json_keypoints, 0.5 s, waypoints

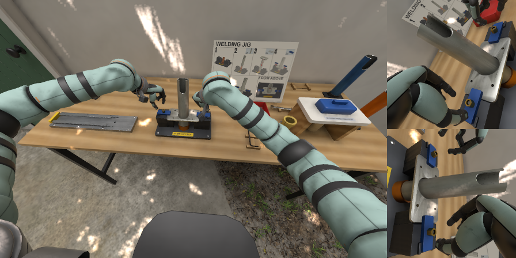R 557 3 960, 24 -25 -94, 71 70 0, 16, tips 12 20 104, 13 59 106, 6 36 62. L 565 192 961, -1 0 -100, -85 52 1, 16, tips 13 -19 105, 13 -59 106, 5 -37 62. Base. Head 5 45. Camera 144 8 1352, 61 6 -79, 8 -100 -1
{"right": {"points": [528.2, 33.2, 1072.8, 544.9, -9.4, 960.5, 570.1, 15.6, 960.4], "thumb": [12.4, 19.6, 104.2], "index": [12.6, 59.0, 105.6], "middle": [5.5, 36.4, 61.9]}, "left": {"points": [565.9, 191.5, 1081.4, 550.0, 201.2, 961.5, 580.6, 182.4, 961.3], "thumb": [13.1, -19.4, 104.5], "index": [12.6, -59.3, 105.7], "middle": [5.3, -36.6, 62.2]}, "base": [0.0, 0.0, 0.000], "head": [0.080, 0.780]}

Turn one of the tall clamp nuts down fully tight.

{"right": {"points": [521.8, -13.5, 1078.4, 537.5, -55.1, 963.3, 577.4, -13.7, 968.3], "thumb": [12.4, 2.8, 104.3], "index": [12.6, 76.0, 105.6], "middle": [5.5, 36.8, 62.5]}, "left": {"points": [542.1, 205.1, 1110.3, 539.0, 219.9, 987.8, 587.1, 189.9, 996.5], "thumb": [13.1, -2.8, 104.5], "index": [12.6, -76.1, 105.7], "middle": [4.9, -37.2, 61.6]}, "base": [0.0, 0.4, 0.000], "head": [0.078, 0.783]}
